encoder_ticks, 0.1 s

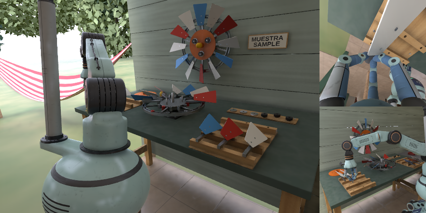R joints -54 51 45 -2 81 156, 352 542 122, -13 3 -99, -22 -98 0, 4, tips 0 -17 146, 5 5 144, -5 5 145. Torso joints 200. Base. Camera -488 -470 390, 82 48 -31, 49 -87 -6
1435,2630,2558,2029,2969,3828,4,0,-17,146,5,5,144,-5,5,145,200,0,0,2048

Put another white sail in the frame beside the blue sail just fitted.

1432,2623,2547,2025,2989,3768,35,0,13,126,-27,-16,112,28,-16,111,200,0,0,2048
